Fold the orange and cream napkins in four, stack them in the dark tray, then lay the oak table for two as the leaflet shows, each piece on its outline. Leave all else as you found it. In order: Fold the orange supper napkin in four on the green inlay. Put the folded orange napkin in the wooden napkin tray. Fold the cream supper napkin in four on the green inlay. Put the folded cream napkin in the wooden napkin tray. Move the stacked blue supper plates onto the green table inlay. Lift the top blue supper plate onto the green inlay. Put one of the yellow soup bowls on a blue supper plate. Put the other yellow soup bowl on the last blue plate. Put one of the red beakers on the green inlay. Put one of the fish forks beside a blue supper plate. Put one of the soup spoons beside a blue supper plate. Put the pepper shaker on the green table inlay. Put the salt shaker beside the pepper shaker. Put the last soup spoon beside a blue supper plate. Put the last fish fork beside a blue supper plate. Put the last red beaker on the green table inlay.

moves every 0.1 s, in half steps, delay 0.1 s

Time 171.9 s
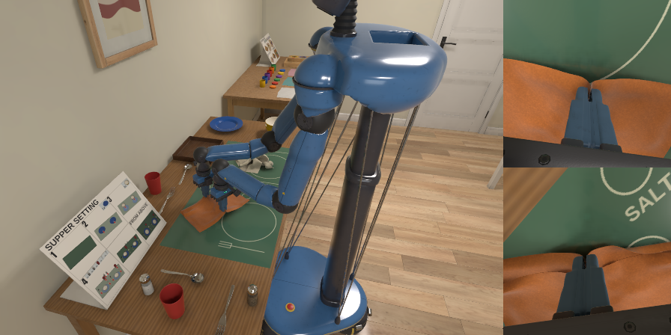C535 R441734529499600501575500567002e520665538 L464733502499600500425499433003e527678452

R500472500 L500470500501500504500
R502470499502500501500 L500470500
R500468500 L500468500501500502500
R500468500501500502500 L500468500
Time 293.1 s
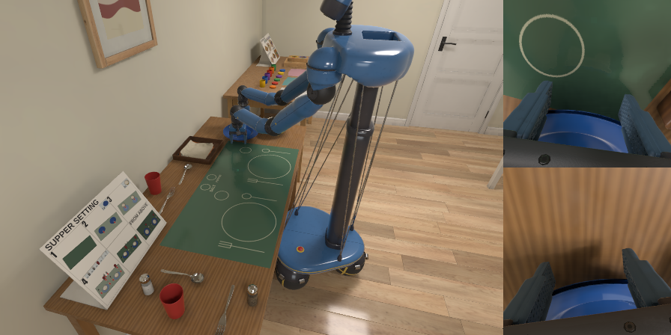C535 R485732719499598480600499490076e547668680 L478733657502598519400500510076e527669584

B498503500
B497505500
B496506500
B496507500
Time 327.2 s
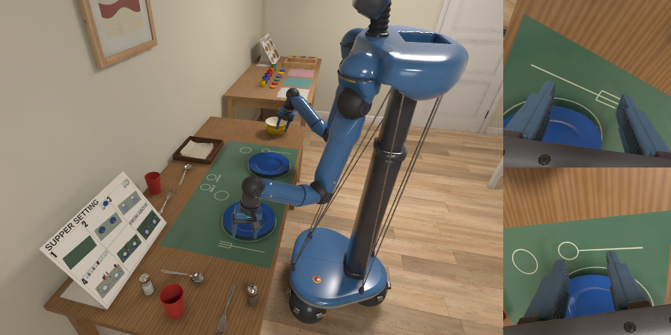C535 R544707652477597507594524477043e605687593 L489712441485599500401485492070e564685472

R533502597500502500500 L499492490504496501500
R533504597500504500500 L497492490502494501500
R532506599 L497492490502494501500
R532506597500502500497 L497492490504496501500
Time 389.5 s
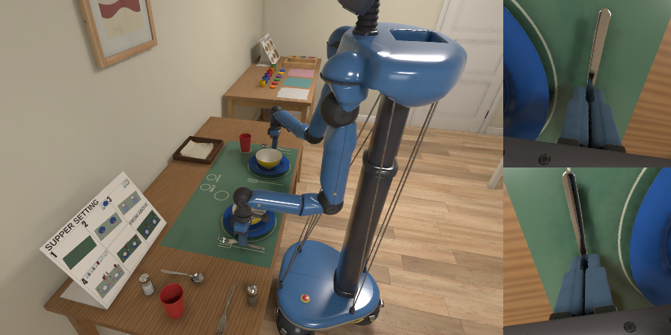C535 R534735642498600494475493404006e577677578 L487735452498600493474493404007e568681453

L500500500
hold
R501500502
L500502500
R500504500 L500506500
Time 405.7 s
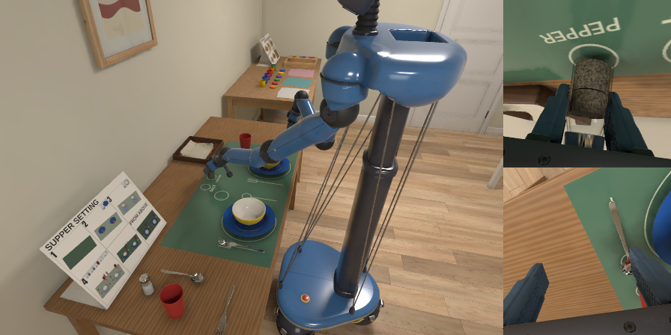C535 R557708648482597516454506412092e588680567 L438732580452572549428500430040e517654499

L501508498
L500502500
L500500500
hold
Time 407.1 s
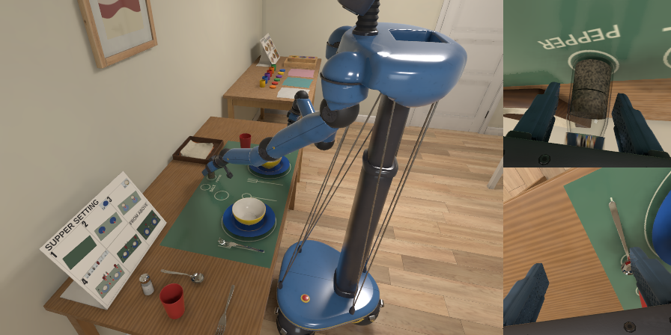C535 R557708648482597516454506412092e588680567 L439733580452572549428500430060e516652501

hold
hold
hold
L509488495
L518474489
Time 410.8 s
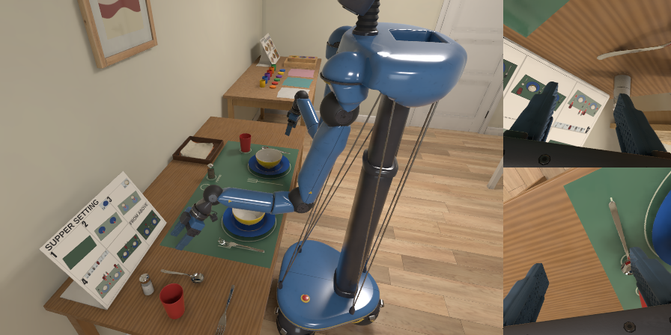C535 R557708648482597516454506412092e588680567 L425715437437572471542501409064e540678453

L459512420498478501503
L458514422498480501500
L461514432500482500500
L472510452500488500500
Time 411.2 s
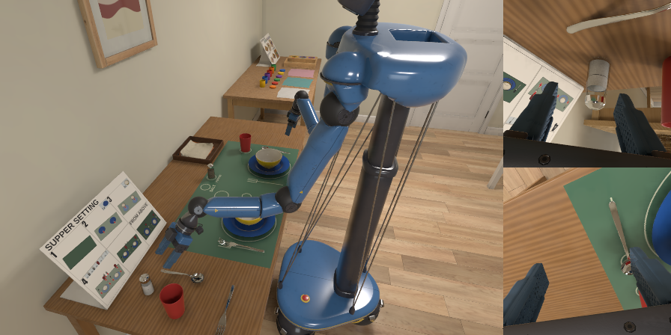C535 R557708648482597516454506412092e588680567 L415718416443572460558500419064e527674449

L484504471500494500500
L495500489500496500500
hold
L501500502
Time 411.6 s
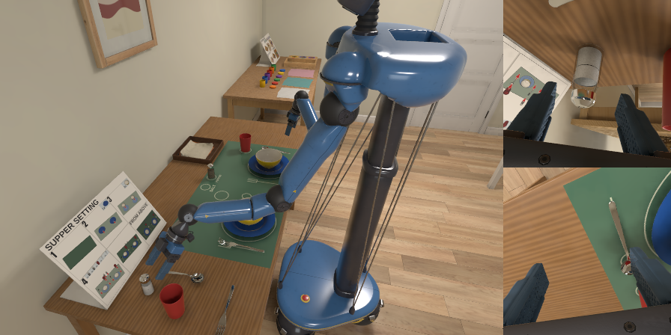C535 R557708648482597516454506412092e588680567 L410720409446572456564500423067e521671447

hold
hold
hold
L498502499
L493508496500500500497
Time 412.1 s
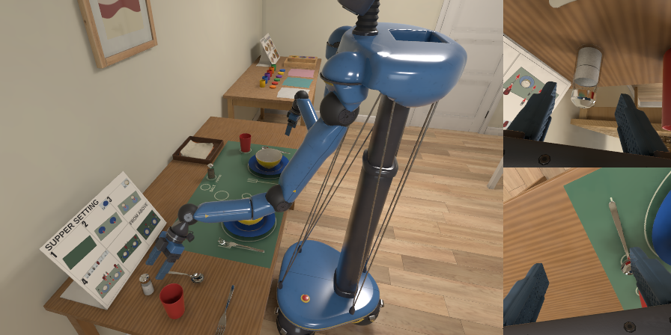C535 R557708648482597516454506412092e588680567 L410720409446572456564500423067e521671447

L487516489
L482520486
L481524484
L481526482
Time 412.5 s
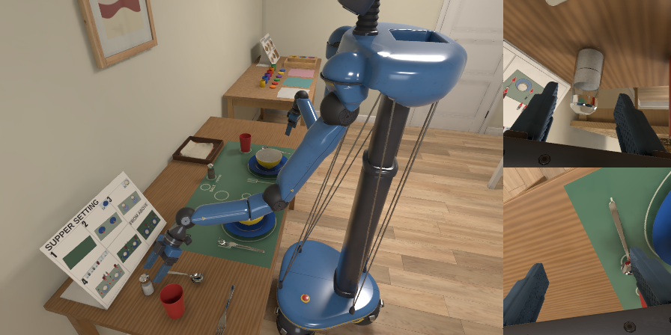C535 R557708648482597516454506412092e588680567 L408723407446572456564500423064e517669446

L479526483
L479524483
L481524484
L482522486
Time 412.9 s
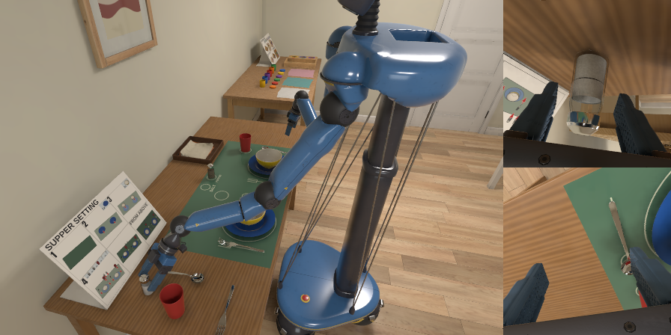C535 R557708648482597516454506412092e588680567 L403729403446572456564500423064e510664443

L485518490500502500500
L492510494
hold
hold
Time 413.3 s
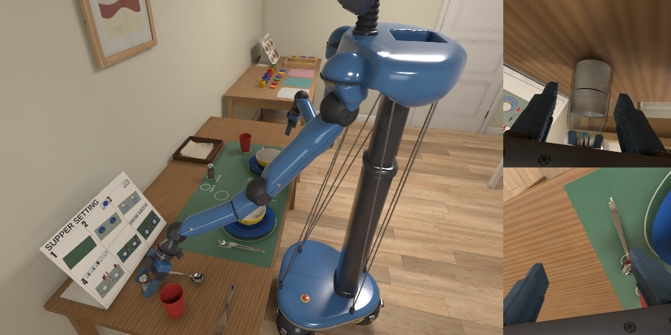C535 R557708648482597516454506412092e588680567 L400733401446572456563500422064e503658441

hold
L500500500
hold
hold
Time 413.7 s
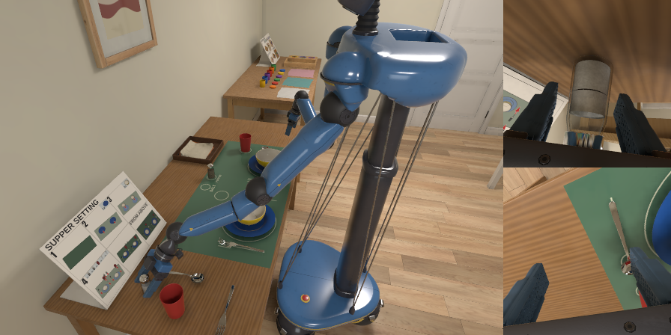C535 R557708648482597516454506412092e588680567 L400733401446572456563500422064e503658441

L500500500500500500495
hold
L500498500
L500498500500500500495
hold
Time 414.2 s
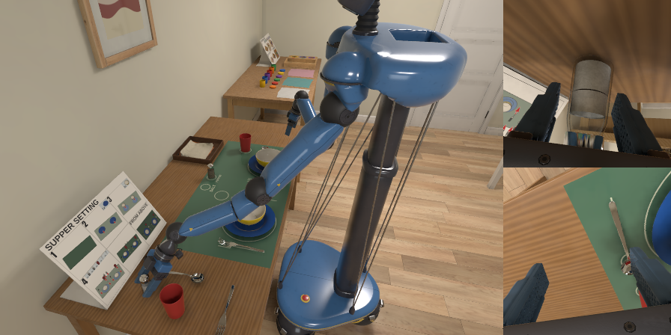C535 R557708648482597516454506412092e588680567 L400733401446572456563500422059e503658441

L500500500500500500495
hold
L500500500500500500495
hold
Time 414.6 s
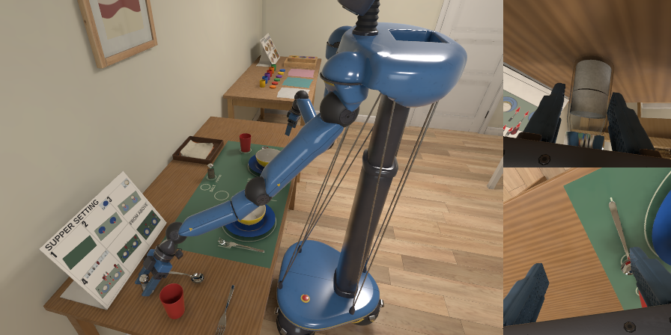C535 R557708648482597516454506412092e588680567 L400733401446572456563500422049e503658441

L502498499500500500495
hold
L500500500500500500495
hold
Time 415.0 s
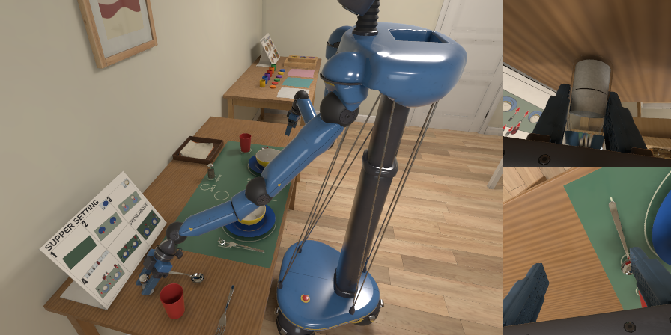C535 R557708648482597516454506412092e588680567 L400733401446572456563500422039e503658441

L499500498500500500495
hold
L500500500
hold
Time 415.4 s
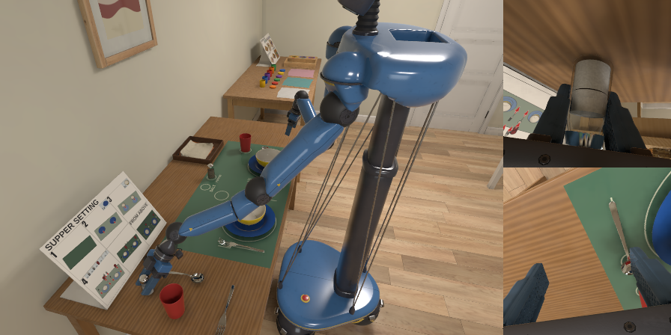C535 R557708648482597516454506412092e588680567 L400733401446572456563500422038e502658441

hold
L503488503
L504472507
L506456515
L511450526
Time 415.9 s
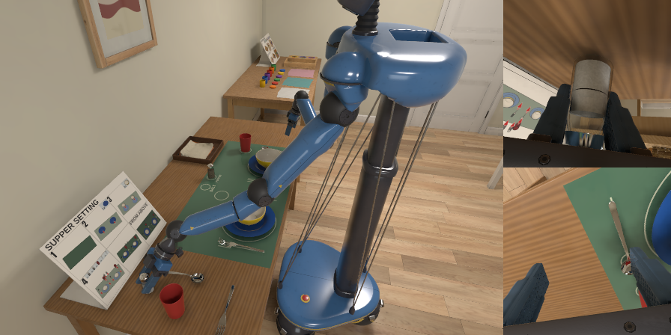C535 R557708648482597516454506412092e588680567 L400730401446572456563500422038e505660442

L513460540500506500500
L515476554500514500500
L519486563498516501500
L522488573500516500500
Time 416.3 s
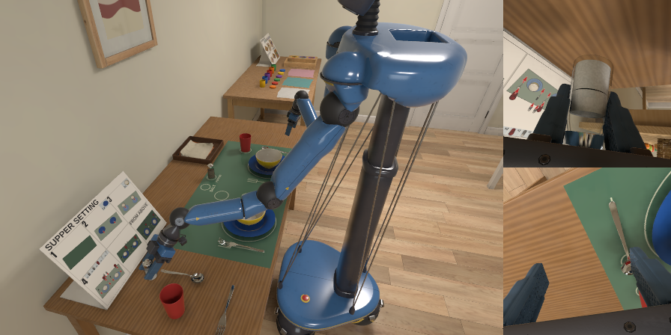C535 R557708648482597516454506412092e588680567 L403722410444572459559500419038e514667446

L522490581500516500500
L524492587500518500500
L526494588500516500500
L524496587500516500500
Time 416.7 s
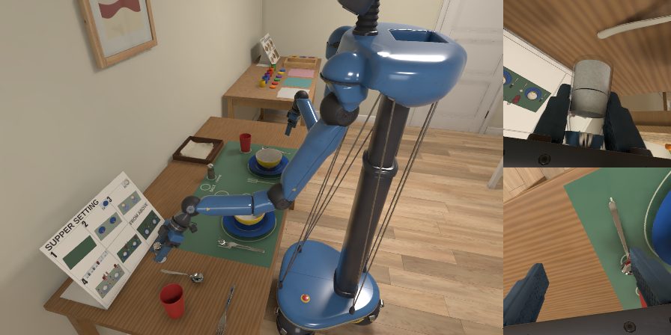C535 R557708648482597516454506412092e588680567 L408720428439572467548500412038e523672451

L521498583500518500500
L520498580500518500500
L520500580500518500500
L518502580500520500500
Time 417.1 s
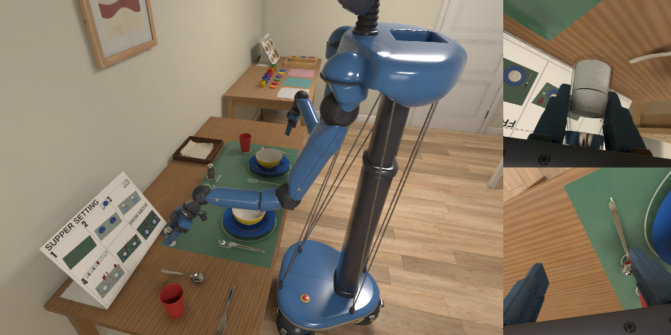C535 R557708648482597516454506412092e588680567 L413719447435572474536499407038e531675456

L515500579502520499500
L515500579502520499500
L516500581500520500500
L514502581500520500500
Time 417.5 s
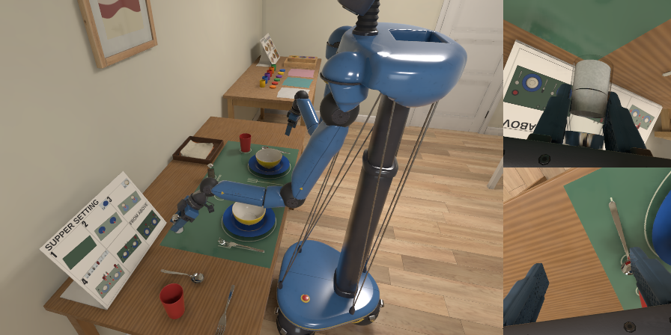C535 R557708648482597516454506412092e588680567 L417719465432572485522500402038e535677458

L513500579500520500500
L513502579500520500500
L512502582502520501500
L512500582502520501500
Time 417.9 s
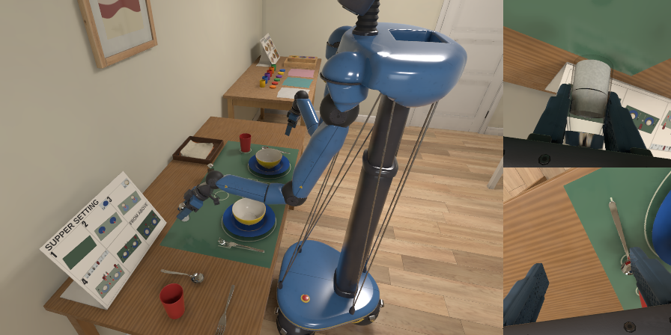C535 R557708648482597516454506412092e588680567 L420720483431572495506499400038e536677461

L513502579500520500500
L513502579500520500500
L514502581500520500500
L514502581500520500500
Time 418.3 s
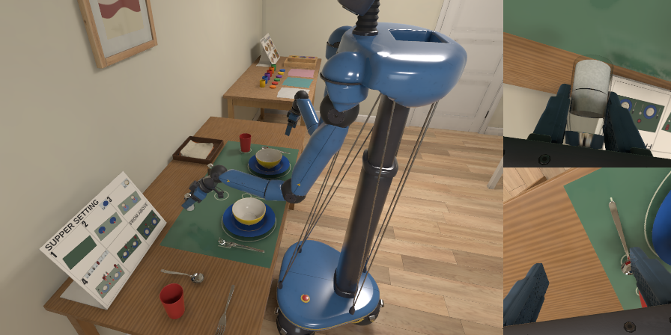C535 R557708648482597516454506412092e588680567 L422721501431572506491500400038e536676465

L516504581500518500500
L516502581502518499500
L514502581502516499500
L516506583500514500500
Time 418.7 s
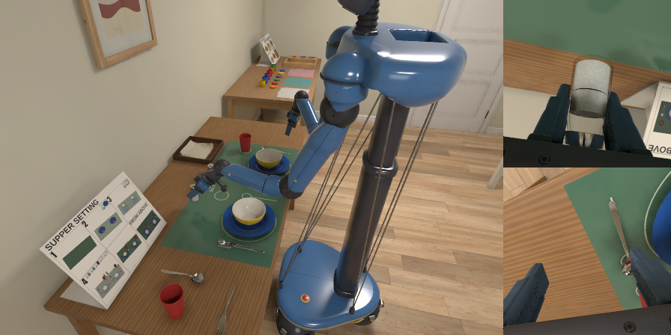C535 R557708648482597516454506412092e588680567 L425722517432572514479499402038e534675470

L516508583500514500500
L516510583500514500500
L515512579500514500500
L514514575500514500500
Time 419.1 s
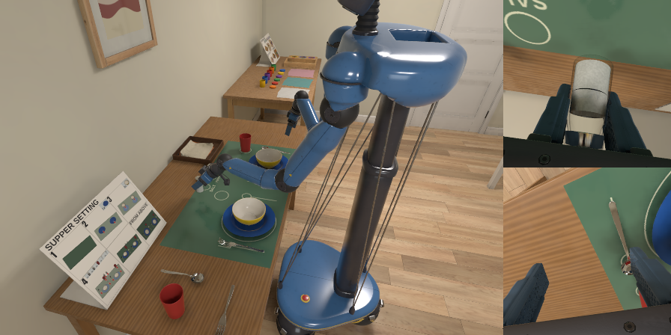C535 R557708648482597516454506412092e588680567 L428723536434572522468500405038e531672477

L512518567502514499500
L509520558501512498500
L507522540
L504520522
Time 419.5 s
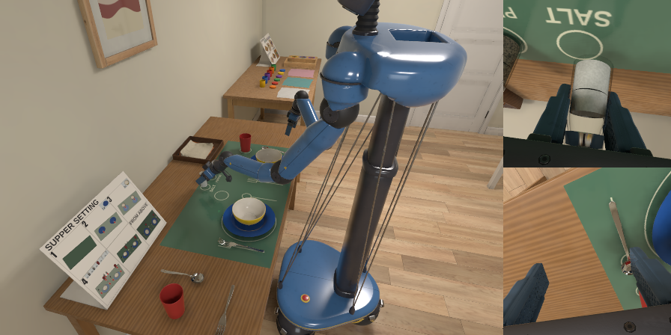C535 R557708648482597516454506412092e588680567 L431728553437572530457500409038e527668484

L503512510
hold
hold
hold
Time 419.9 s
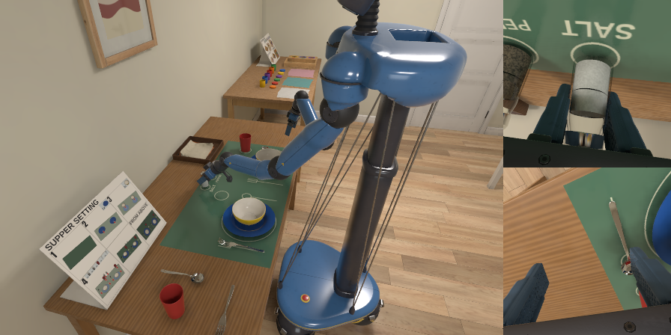C535 R557708648482597516454506412092e588680567 L432731557438572530457500410038e525666487

L501500498
L501504498
L499506498499500502500
L499506498
L502504499
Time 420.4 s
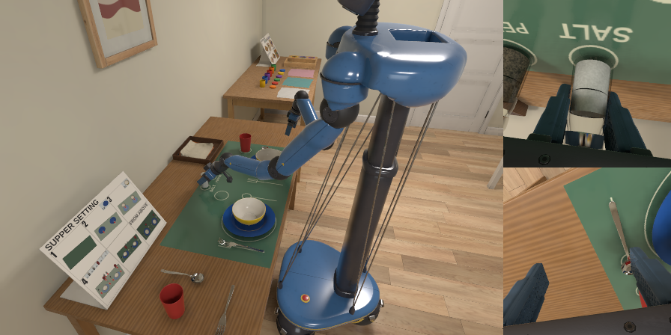C535 R557708648482597516454506412092e588680567 L432732556437572530457500410038e525666487

L502504499
hold
L500500500
hold
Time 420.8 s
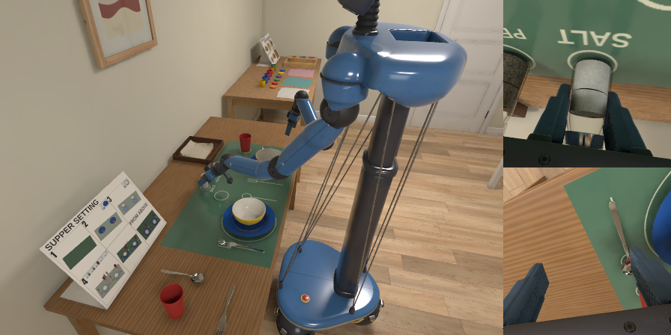C535 R557708648482597516454506412092e588680567 L432733556437572530457499410038e525666487

hold
L500500500500500500510
hold
hold
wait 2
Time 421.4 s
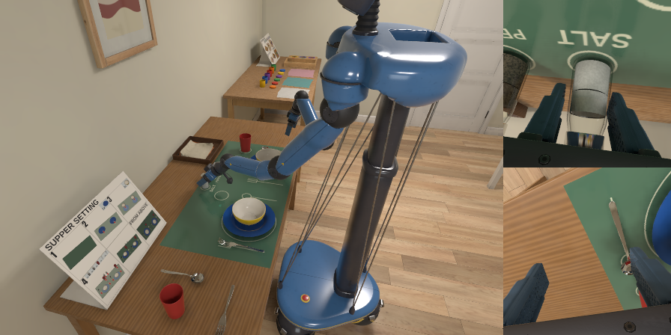C535 R557708648482597516454506412092e588680567 L432733556437572530457499410048e525666487

hold
L500500500500500500509
hold
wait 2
L500498500500500500503
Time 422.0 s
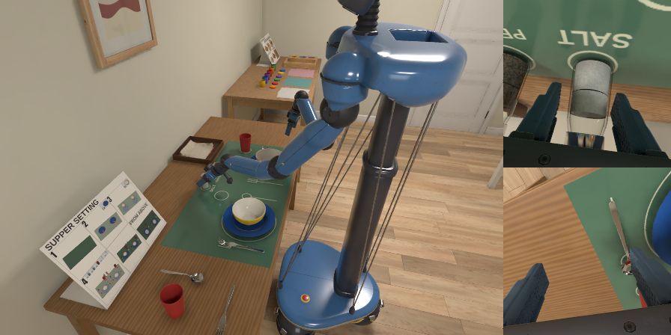C535 R557708648482597516454506412092e588680567 L432733556437572530457499410057e525665487

hold
hold
hold
L511488495
L523474492
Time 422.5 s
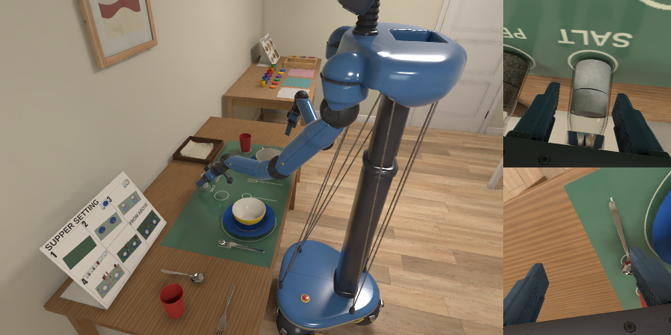C535 R557708648482597516454506412092e588680567 L432733556437572530457499410060e525665487

L539458485
L550444478
L546448473499500498500
L535460470499500496497
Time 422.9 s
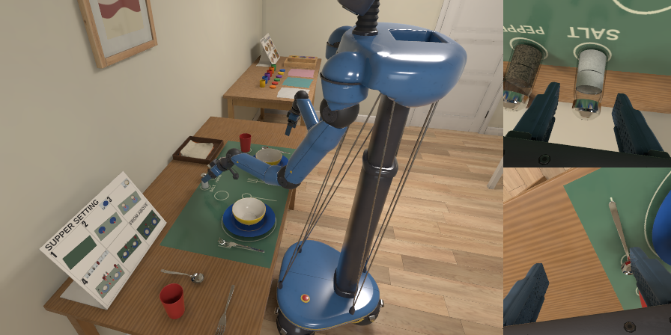C535 R557708648482597516454506412092e588680567 L440724553437572530457499410060e534672480

L521472457496498493500
L509480442495498489495
L498484426494498487500
L492484411494496487500
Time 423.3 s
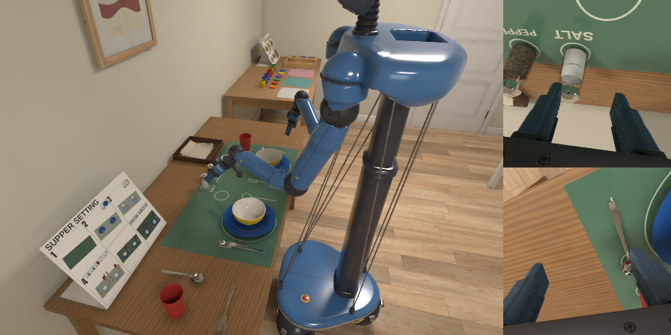C535 R557708648482597516454506412092e588680567 L446717541442577527458500409055e540676473

L489486399494496487500
L488490394495498489496
L486494394494498487500
L485496398494496487500
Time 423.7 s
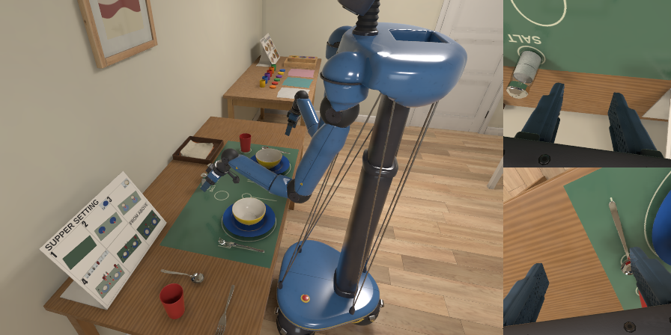C535 R557708648482597516454506412092e588680567 L444714522448582524459500409051e541678466

L488500402494496487500
L491502407494496487495
L490504411492496486500
L490504411492498486500
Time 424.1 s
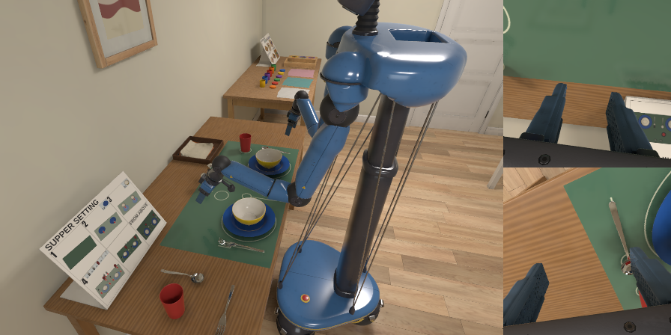C535 R557708648482597516454506412092e588680567 L441714497457588519462501408046e540678461

L490506411494498485500
L490508411494496485496
L490510411494496485500
L490512411494496487500
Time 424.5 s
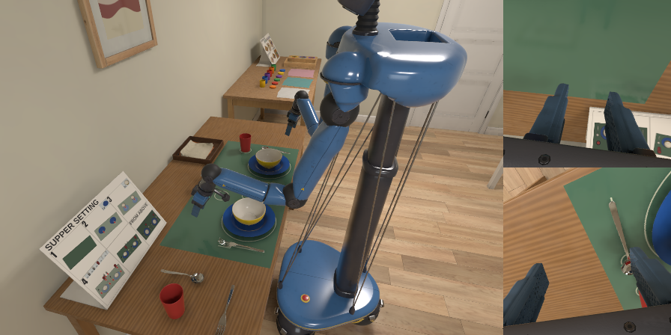C535 R557708648482597516454506412092e588680567 L439715477467594514464501407042e536677458

L488512412494498487500
L490512411494498485495
L491514413492496486500
L491516413492496486500
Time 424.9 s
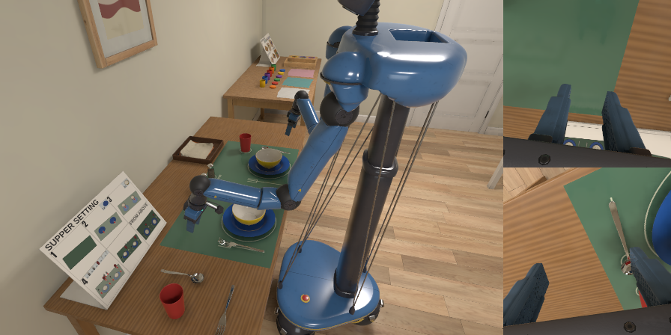C535 R557708648482597516454506412092e588680567 L437718457478597509466501406037e529675453

L491516415494498485500
L491516415494498485497
L492520417494496487500
L491524420494496487500
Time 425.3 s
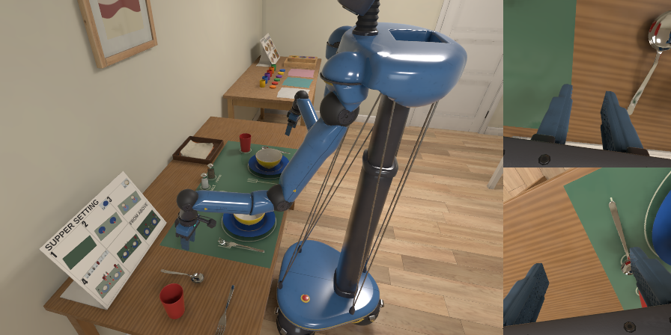C535 R557708648482597516454506412092e588680567 L435722438489599505467501405034e521671448

L492530424494496487500
L493532429494498487500
L496526447495498491500
L497516468496498495500
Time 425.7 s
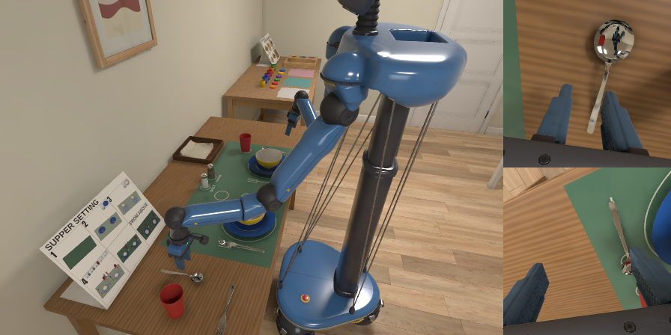C535 R557708648482597516454506412092e588680567 L433729422499600501470501405034e512665441

L500506485
hold
L500500500
hold
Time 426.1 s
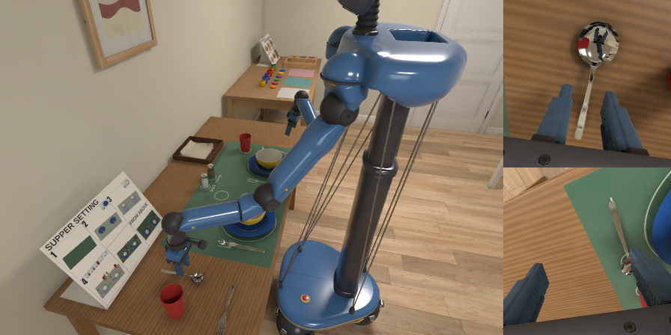C535 R557708648482597516454506412092e588680567 L433731419500600500470500405034e509663439

hold
L500502500500500500497
L500506500500500500495
L500512500
L500516500
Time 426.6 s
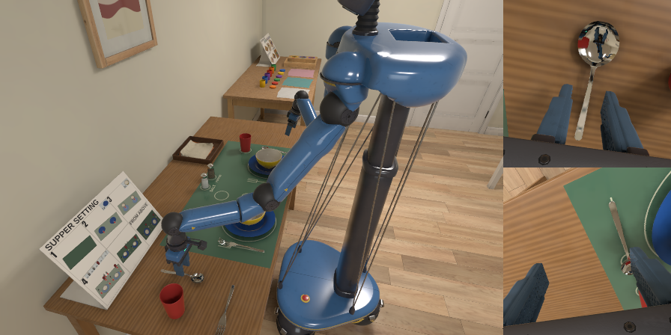C535 R557708648482597516454506412092e588680567 L433732419500600500470500405034e509663439

L499518498
L499520498501498502496
L499520498
L499518498
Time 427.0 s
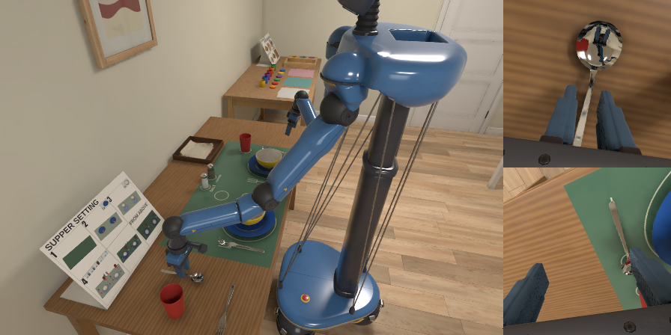C535 R557708648482597516454506412092e588680567 L433735419500600500470500404025e509662439

L499512498
L499508498
hold
hold
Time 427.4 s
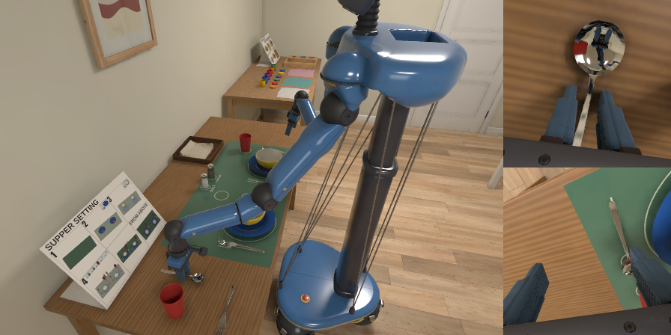C535 R557708648482597516454506412092e588680567 L433739419500600500471500404025e508661438

hold
L502500501500500500475
hold
hold
hold
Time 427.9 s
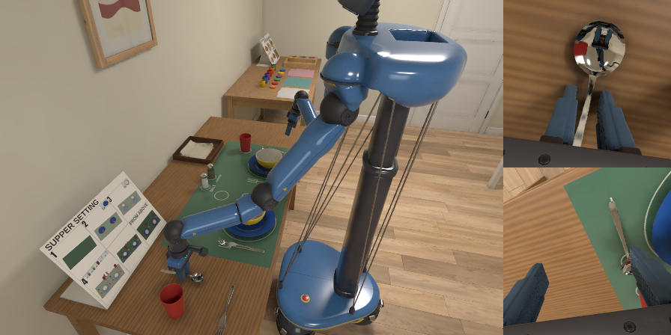C535 R557708648482597516454506412092e588680567 L433739419500600500471500404025e508662439

hold
hold
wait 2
L502488506
L502476516500502500500
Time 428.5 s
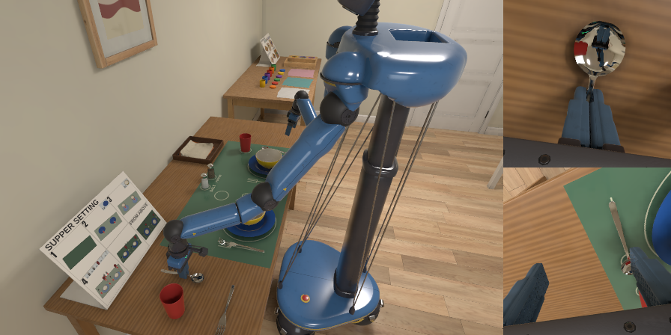C535 R557708648482597516454506412092e588680567 L433739419500600500471500404006e508661439

L506466529499506498500
L510458543499512498500
L510462553499522498500
L509472558500530500500
